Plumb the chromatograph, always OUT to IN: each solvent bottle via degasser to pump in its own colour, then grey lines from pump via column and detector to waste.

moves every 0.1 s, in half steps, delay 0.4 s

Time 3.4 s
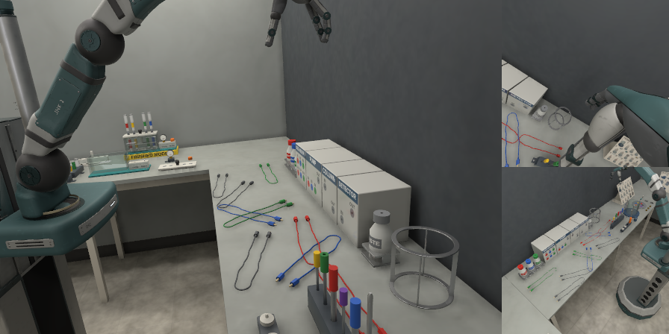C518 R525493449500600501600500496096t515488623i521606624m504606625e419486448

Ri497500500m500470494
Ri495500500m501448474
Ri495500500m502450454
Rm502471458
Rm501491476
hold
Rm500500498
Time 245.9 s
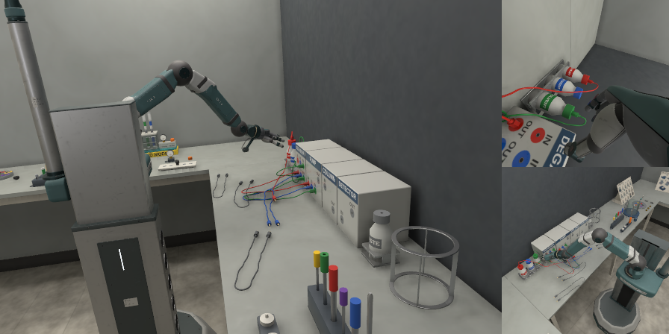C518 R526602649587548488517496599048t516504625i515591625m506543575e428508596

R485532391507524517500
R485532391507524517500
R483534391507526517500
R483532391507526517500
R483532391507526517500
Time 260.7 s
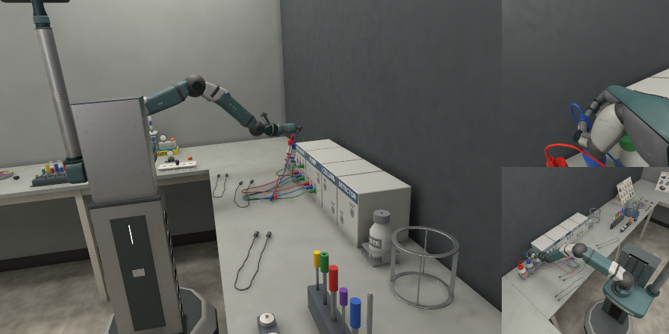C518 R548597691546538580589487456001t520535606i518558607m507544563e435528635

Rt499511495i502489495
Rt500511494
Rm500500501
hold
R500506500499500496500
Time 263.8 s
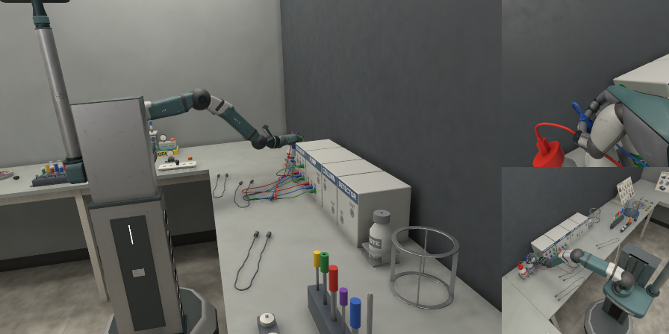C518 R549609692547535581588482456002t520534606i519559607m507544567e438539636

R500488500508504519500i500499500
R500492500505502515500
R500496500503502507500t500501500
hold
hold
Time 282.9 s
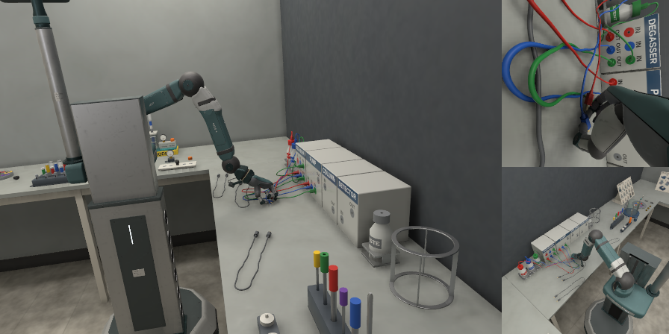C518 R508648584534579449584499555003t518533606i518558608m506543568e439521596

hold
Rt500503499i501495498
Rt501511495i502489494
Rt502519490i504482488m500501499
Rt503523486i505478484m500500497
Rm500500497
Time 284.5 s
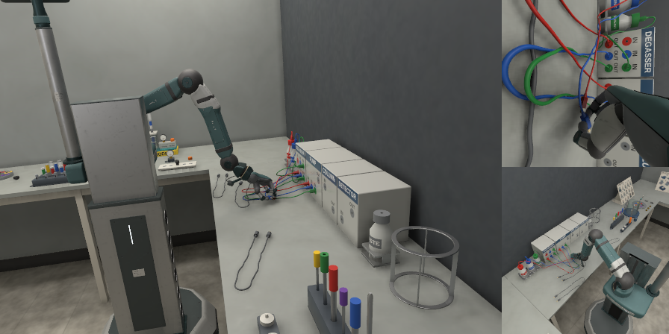C518 R507641587538577448581500559001t519535605i519557608m506545563e436516597

R443502578493478505500
R467496571487474508500
R495492562482472512500
R521488547478470514500
R536484538477472517500
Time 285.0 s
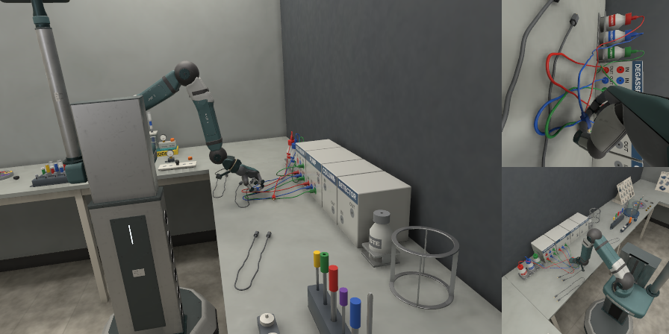C518 R494639604544576452572503569001t519535605i519557608m506545563e433509607

R542484531477472517500
R546482530477472517500
R548482528478472514500
R548482528478472514500
R546484526479470516500
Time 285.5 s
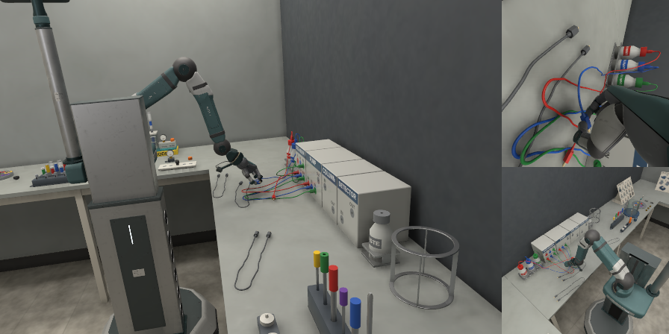C518 R499636615547572449550525583001t519535605i519557608m506545563e430506613

R546482526479470516500
R548482526481470516500
R548484526482470514500
R548484526482470514500
R548482526483468516500
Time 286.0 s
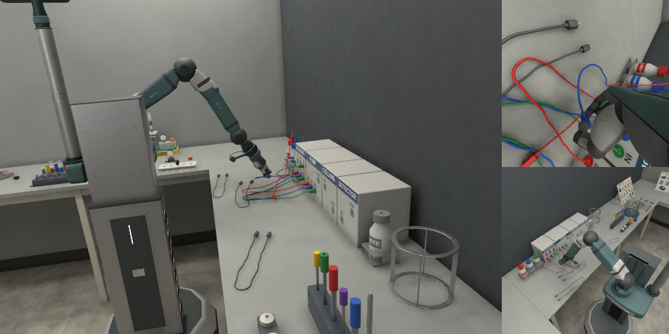C518 R511631622551569448523547585001t520535605i519557608m506545563e430507616

R548480526483468516500t501523485i505477483
R549484523485470515500
R553486521488476512500
R556490518491482508500
R552494515495488505500
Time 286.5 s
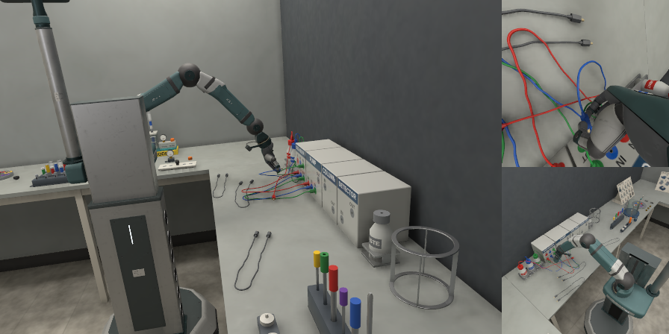C518 R524626629556568452492562578001t520535605i519557608m506545563e434514619

R543498510
R525500503
R510500500
hold
hold
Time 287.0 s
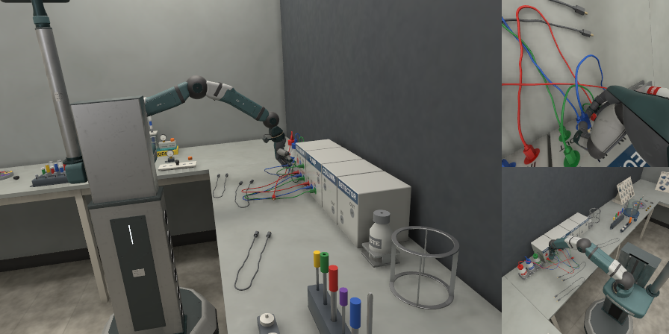C518 R537624633557569455476566571001t519535606i519557608m506545563e440528621

R504500501502504500500
R509500502502506500500
R511500504502508502500
R509498502502508502500
R506500501
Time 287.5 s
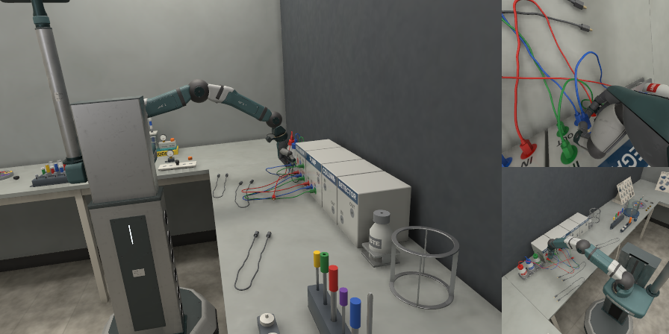C518 R539624633557569455477566572001t519535606i519557608m506545563e440530621

hold
hold
hold
R504498501
R511498502
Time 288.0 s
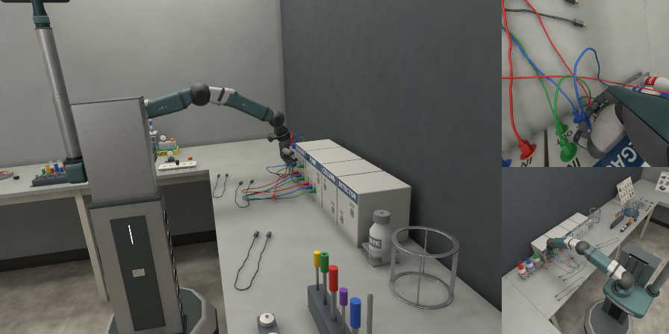C518 R541624634554570453480565574001t519535606i519557608m506545563e441533621

R513500504
R511500502
R506498501
hold
hold
R506500501
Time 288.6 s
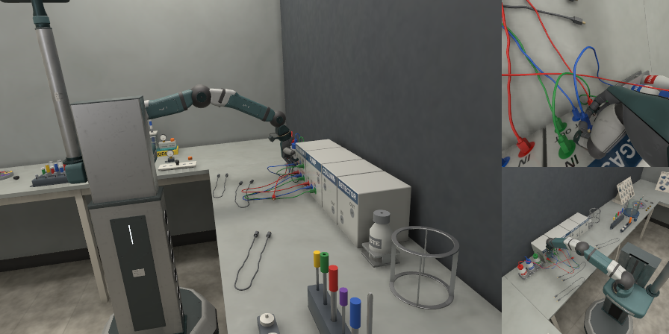C518 R543624634554570453480565574001t519535606i519557608m506545563e442536622

R511498502
R513498504
hold
R509498502
hold
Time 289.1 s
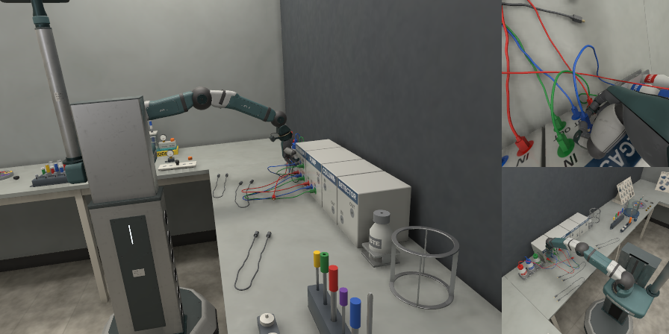C518 R543624634554570453480565573001t520535605i519557608m506545563e442538622

hold
R504498501t500518490i504481488
R502500502t500506497i501493497
Rt500499500i500501500
R500500500t500497500i500503500
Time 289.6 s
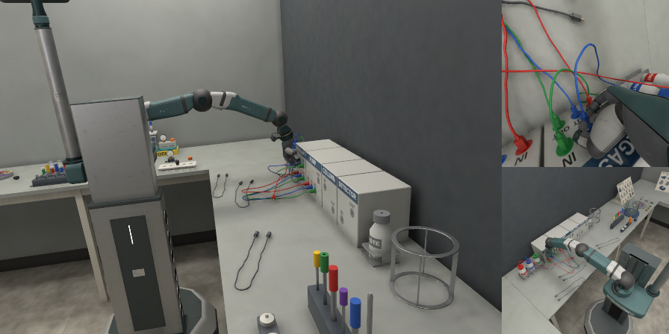C518 R544624635554570453480565573001t520535605i519557608m506545563e443539622

R489500498502504498500t500495500i500504500
R477500496503506495500t498494500i499506499m500499505
R473498497505506493500t497495501m500500506
R477498498504506491500t497500501i499502500m500500506
R487500498m500500506
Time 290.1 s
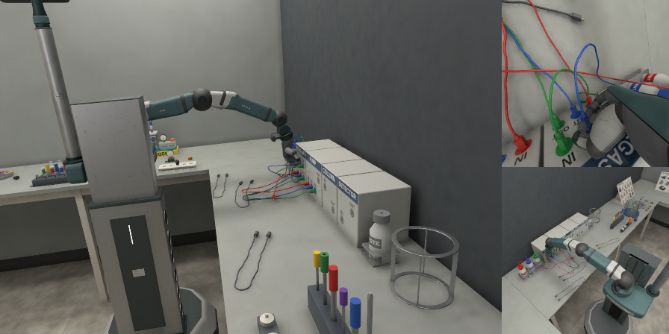C518 R543624635555570453481565574006t521532606i518560608m506545563e442537622

R494500499502502498500m500499505
hold
Rt500505500i501495500
hold
Ri501495500
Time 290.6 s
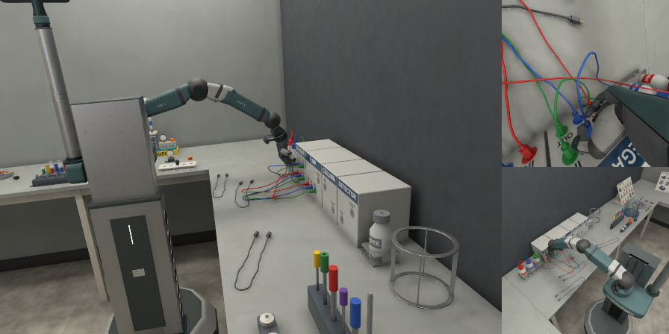C518 R539624634556568453488563576010t517529607i517565608m506544573e440527621

Ri500495500
Rt500501500i500495500
Rt500502500i500495500
Rt500503500i501495500
Rt500503500i501495500
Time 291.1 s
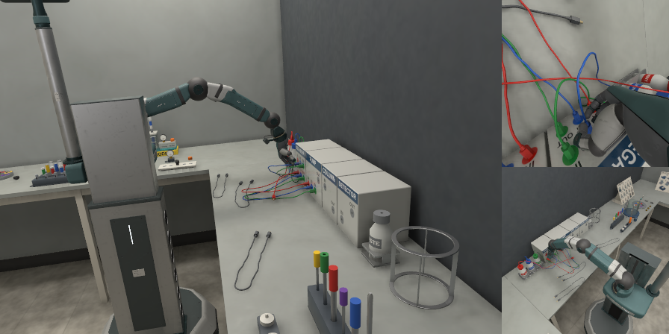C518 R539624634556568453488563577002t517534607i518558608m506543574e440527621

Rt500499499i500499499
Rt501506496i501494495m500500499
Rt501512493i502488492m500500497
R500500500t502516491i503485490
Rm500500497
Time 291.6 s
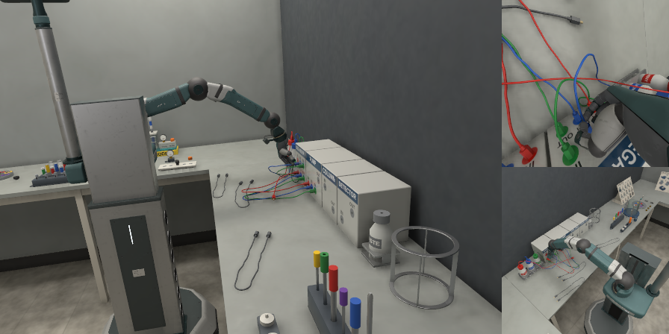C518 R539624634556568453488563577000t517535607i519553609m507543574e440527621

Rt501511495i502490494m500500497
Rt500506497i501493496m500500497
Rt500507497m500500497
Rm500500497
R502500500m500500497
R508500500m500500497
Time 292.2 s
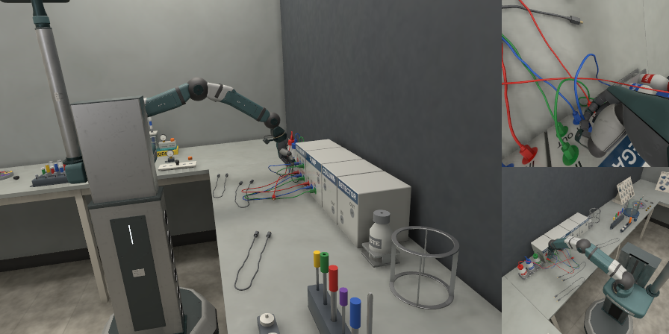C518 R539624634556568453488563577000t518538605i519551607m507543569e440527621

R514498499t500508496i501492495m500501498
R518498499500502500500t501510495i502490494m500501498
R520498498t501512494i501489493
R522500500t501513493i501488492m500501499
R525498501t501515492i502486491
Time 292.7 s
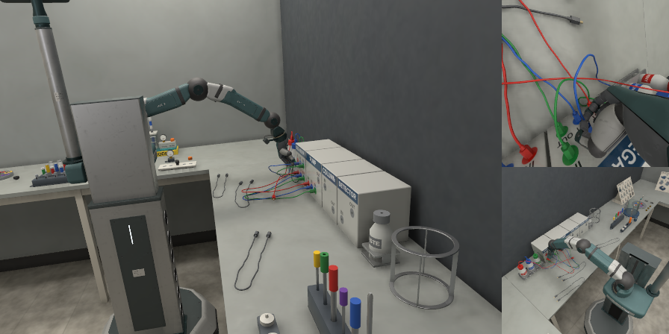C518 R539624634556568453488563576000t518537606i520551607m507544564e440528621

Rt501516492i503485491
hold
hold
hold
R504498501
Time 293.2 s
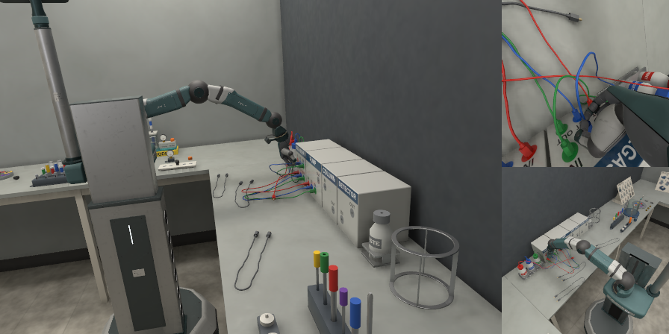C518 R541624634556568453488563577000t519537604i520551606m507545563e441531621

R496500501
R498500500
R500500500
hold
Rt501516491i503485490
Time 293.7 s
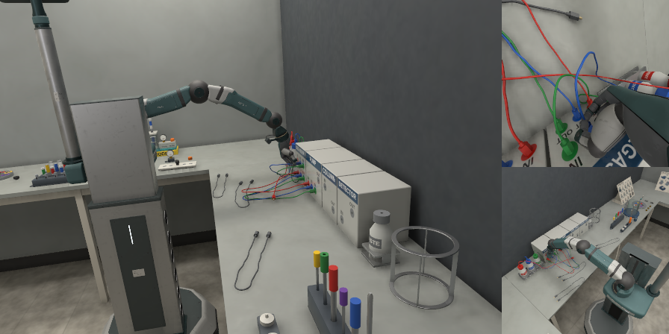C518 R541624634556568453488563577000t519538605i519551607m507545563e440529621

R500500500
hold
Ri503485489
hold
R500500500
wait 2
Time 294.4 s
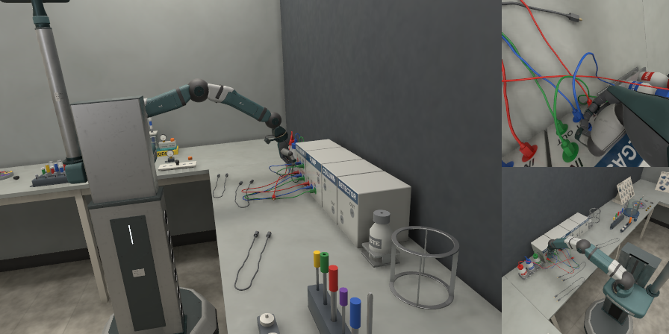C518 R540624634556568453488563577000t520540605i520550607m507545563e440529621

hold
Rt501516491
Rt501513493i503488491m500500501
Rt499503498i500499496m500499505
Rt499493502i499511500m500500507
Rt498489502i498515501m500499506
Rt499488502i498514501
Rt499493500i499507500m500500502
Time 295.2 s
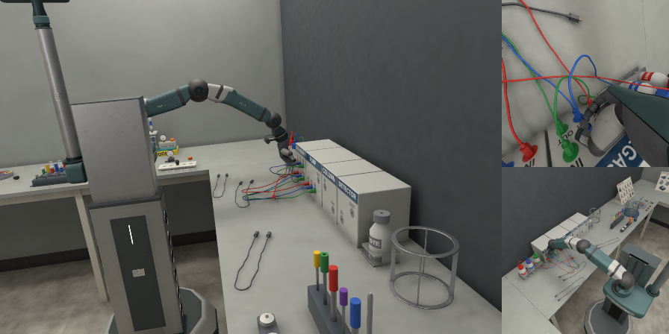C518 R540624633556568453488563577000t519539605i519551607m507545563e440529621

Rt500498500i500501500m499500504
hold
R493494503t500501500
R483484509500498500500m500500501
R472474513500496500500
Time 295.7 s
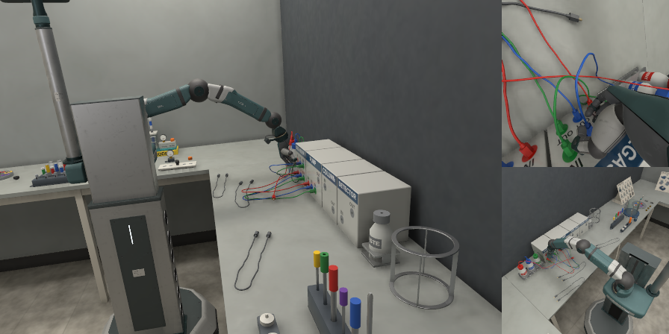C518 R540624634556568453488563577014t517527607i517567608m507544571e440529621

R463470511500496500500
R454466503
R442462495
R444466492
R456474494
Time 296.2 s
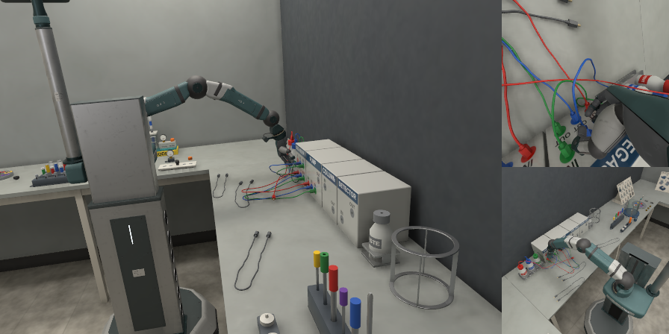C518 R536620636557568454487563576012t517528607i518566608m506544574e437521622

R475486497
hold
hold
hold
R499504494502508500500t500498500i500502500
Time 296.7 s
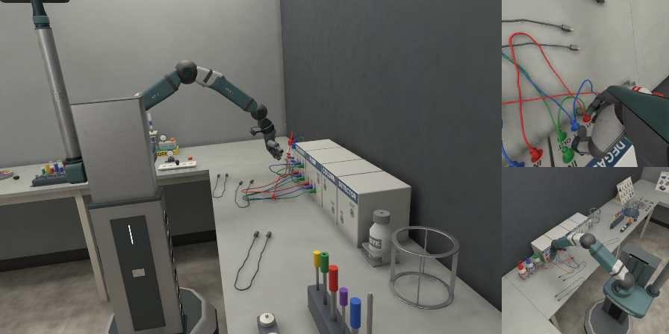C518 R523613635557568454487563577012t517528607i518566608m506544574e429507621

R497508486506518499500
R496512478510528500500
R495514474514534499500
R495514472514536497500
R495514472514536497500
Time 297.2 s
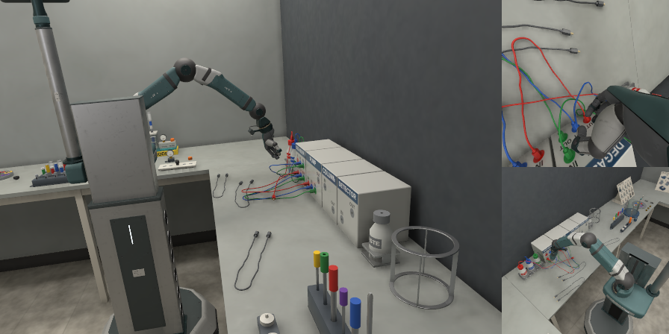C518 R523613634555569453489562578013t517527607i518567608m506544574e429507620

R495516472516536499500
R497516472516538499500
R495516472516536497500
R494514471516536497500
R494514471516536497500
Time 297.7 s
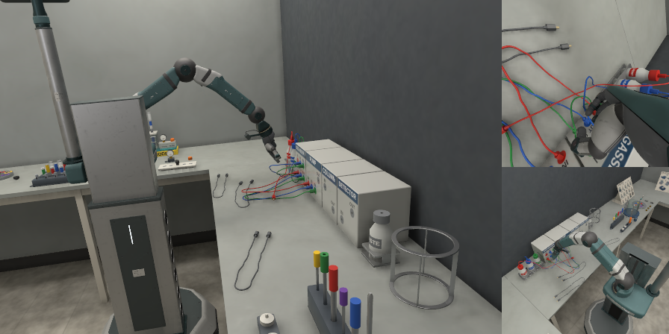C518 R521617627541574447515552584015t517526607i518568608m506544574e430507617

R494516471516536499500
R495516472516536499500
R496514470516536497500
R494514471516536497500
R494514471518536497500
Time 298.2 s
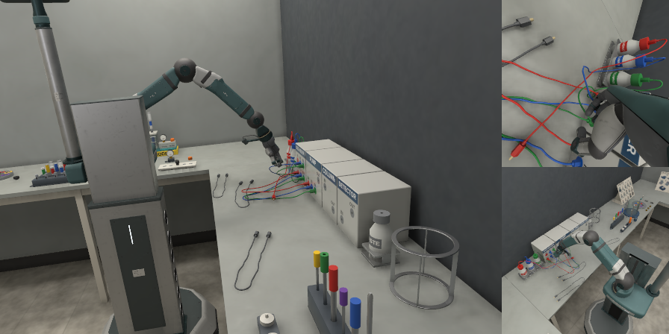C518 R519621619524581447544539581015t517526607i518568608m506544574e431508613

R494514471518536497500
R494516469518536497500
R494516469518536497500
R494514469518534497500
R494514471518534497500
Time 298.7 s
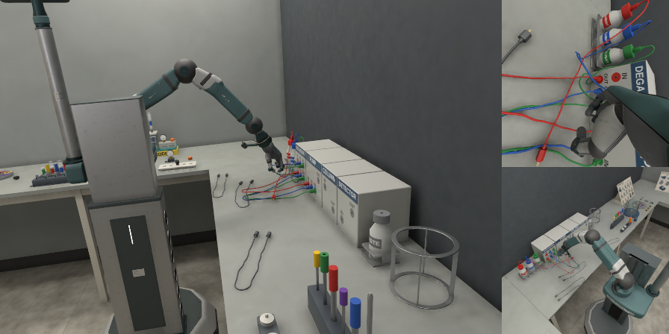C518 R517625612510589455569527567015t517526607i518568608m506544574e432508609

R494516469517536495500
R492516469517536495500
R492516469517534495500
R492516469518534497500
R494516467517534495500
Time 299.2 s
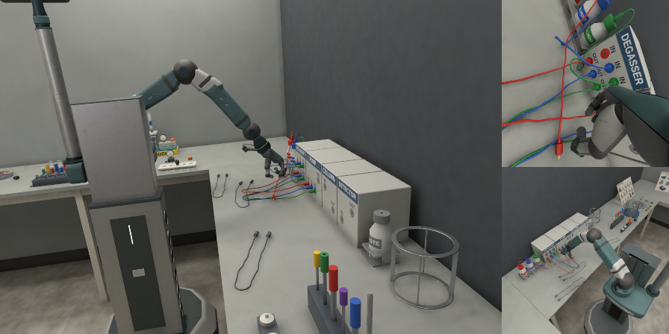C518 R515630605500595468588516545015t517526607i518568608m506544574e433509604

R492516467519536494500
R492516469519536494500
R492514469519534494500
R492516467517534495500
R490516467517532495500
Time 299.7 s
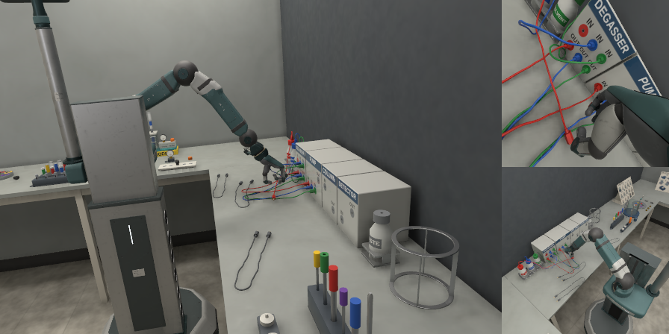C518 R513634597497599484598506516015t517526607i518568608m506544574e433510600

R492514469517532493500
R494512477515526493500
R495510483509518496500
R496504491504508499500
hold
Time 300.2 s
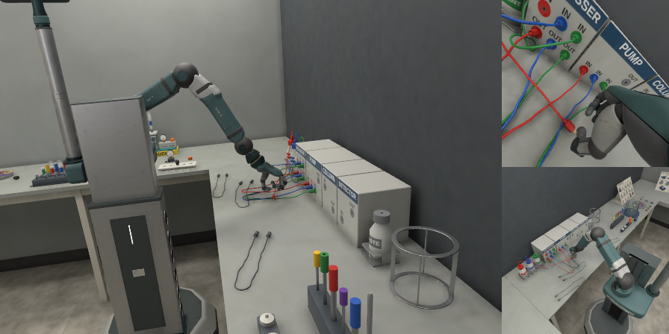C518 R511638590499600502599501486015t517526607i518568608m506544574e434512595

R500500498500500500500
hold
R500500502
R502504510498494500500
R501510518494488501500
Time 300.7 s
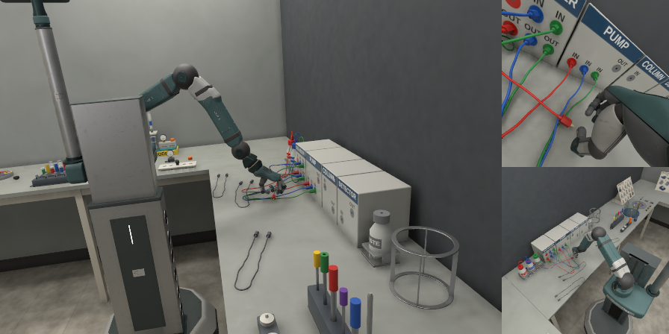C518 R510640588502600508597500475015t517526607i518568608m506544574e434513593

R503516526490482502500
R504518530490480502500
R502520524492484501500
R501522518494488501500
R500524510
R499522504
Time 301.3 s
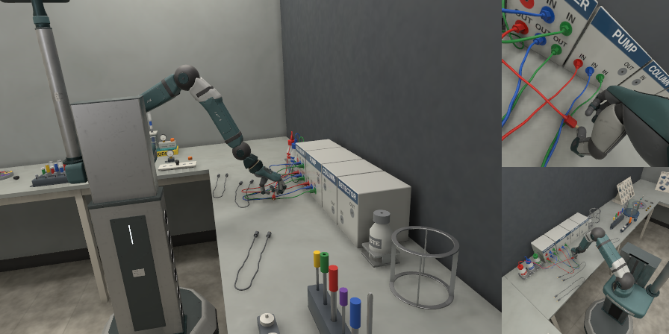C518 R511642591501600504599500484015t517526607i518568608m506544574e436515596

R500512500
hold
hold
Rt500505500i500495500
hold
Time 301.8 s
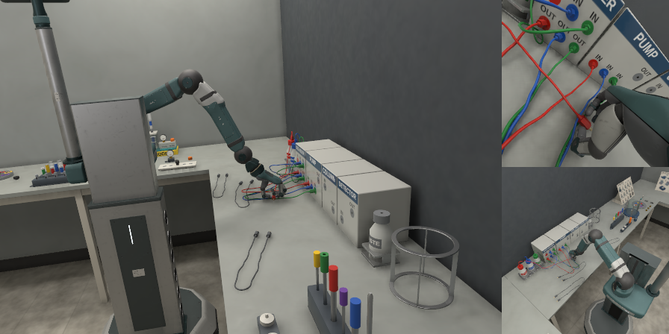C518 R511648594500600500600500491015t517526607i518568608m506544574e438519597

Ri500495500
Ri500495500
Ri501495500
Rt501502500i501494500
Rt501503500i501494500
